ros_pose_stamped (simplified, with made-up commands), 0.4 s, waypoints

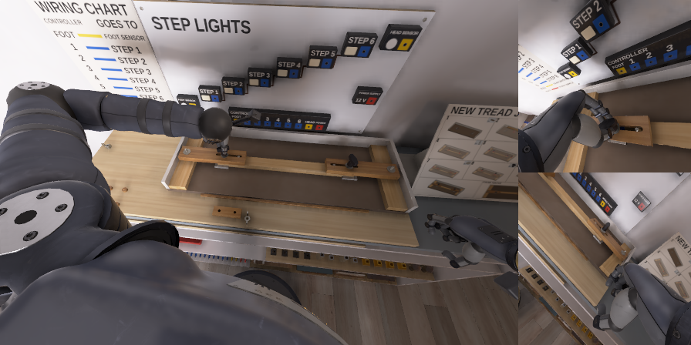R 405 -302 992, 0 0 -100, 82 57 0, 22, tips 17 21 107, 17 73 109, 6 43 75, -10 40 66, -21 39 59. L 445 329 985, 2 0 -100, -64 -77 -1, 13, tips 15 -31 125, 24 -58 126, 6 -60 125, -10 -42 56, -22 -41 51. Base. Head 26 56. Camera 114 31 1470, 50 25 -83, 44 -90 0
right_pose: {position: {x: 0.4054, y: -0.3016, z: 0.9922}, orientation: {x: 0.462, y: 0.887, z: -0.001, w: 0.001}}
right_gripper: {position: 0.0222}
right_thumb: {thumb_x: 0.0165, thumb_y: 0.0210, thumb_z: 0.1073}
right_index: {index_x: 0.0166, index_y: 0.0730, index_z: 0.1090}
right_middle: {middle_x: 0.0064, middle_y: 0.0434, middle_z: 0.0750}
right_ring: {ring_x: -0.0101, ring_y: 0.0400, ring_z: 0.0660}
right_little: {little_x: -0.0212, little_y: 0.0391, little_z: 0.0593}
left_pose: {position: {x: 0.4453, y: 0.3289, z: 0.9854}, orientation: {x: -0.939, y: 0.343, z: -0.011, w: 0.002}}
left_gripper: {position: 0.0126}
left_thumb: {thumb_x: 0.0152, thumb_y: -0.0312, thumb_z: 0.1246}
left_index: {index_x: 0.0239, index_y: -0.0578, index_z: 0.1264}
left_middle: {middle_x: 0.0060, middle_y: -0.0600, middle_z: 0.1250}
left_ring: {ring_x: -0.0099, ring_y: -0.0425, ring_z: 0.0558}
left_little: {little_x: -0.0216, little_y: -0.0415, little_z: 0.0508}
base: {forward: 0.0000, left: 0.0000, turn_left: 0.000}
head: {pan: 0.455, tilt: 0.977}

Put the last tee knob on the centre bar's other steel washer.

right_pose: {position: {x: 0.4056, y: -0.3016, z: 0.9922}, orientation: {x: 0.462, y: 0.887, z: -0.001, w: 0.001}}
right_gripper: {position: 0.0960}
right_thumb: {thumb_x: 0.0160, thumb_y: -0.0114, thumb_z: 0.1232}
right_index: {index_x: 0.0224, index_y: 0.1031, index_z: 0.1252}
right_middle: {middle_x: 0.0066, middle_y: 0.1015, middle_z: 0.1253}
right_ring: {ring_x: -0.0102, ring_y: 0.0402, ring_z: 0.0656}
right_little: {little_x: -0.0216, little_y: 0.0391, little_z: 0.0594}
left_pose: {position: {x: 0.4454, y: 0.3291, z: 0.9851}, orientation: {x: -0.939, y: 0.343, z: -0.010, w: 0.002}}
left_gripper: {position: 0.0006}
left_thumb: {thumb_x: 0.0184, thumb_y: -0.0476, thumb_z: 0.1195}
left_index: {index_x: 0.0217, index_y: -0.0469, index_z: 0.1225}
left_middle: {middle_x: 0.0063, middle_y: -0.0535, middle_z: 0.1223}
left_ring: {ring_x: -0.0100, ring_y: -0.0427, ring_z: 0.0556}
left_little: {little_x: -0.0210, little_y: -0.0411, little_z: 0.0512}
head: {pan: 0.452, tilt: 0.978}
